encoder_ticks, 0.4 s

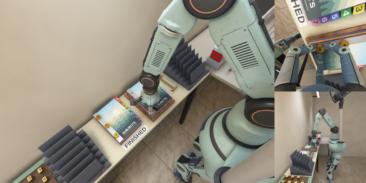R joints -22 31 129 -6 15 70, 344 142 73, 1 0 -100, 74 -68 0, 27, tips 0 -21 147, 19 11 147, -19 11 147. Torso joints 316. Base. Camera 59 434 803, 45 -35 -82, -68 -73 -6
1801,2404,3516,1977,2218,2848,27,0,-21,147,19,11,147,-19,11,147,316,0,0,2048

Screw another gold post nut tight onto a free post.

1801,2405,3513,1984,2224,2246,28,0,-21,147,18,11,147,-19,11,146,316,0,0,2048
